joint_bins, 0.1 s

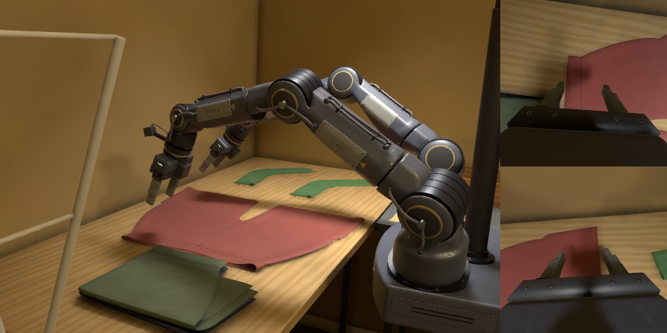R joints 4 55 -3 55 -26 30 10, 771 -293 112, 63 -5 -77, -7 -100 0, 73. L joints -15 60 -5 49 -21 54 15, 719 95 121, 37 -3 -93, -8 -100 0, 73. Torso joints 452. Base. Camera 50 1183 507, 35 -91 -23, -93 -37 3

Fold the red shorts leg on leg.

130 138 129 114 129 126 126 158 130 135 128 118 128 128 126 158 128 128 128 128
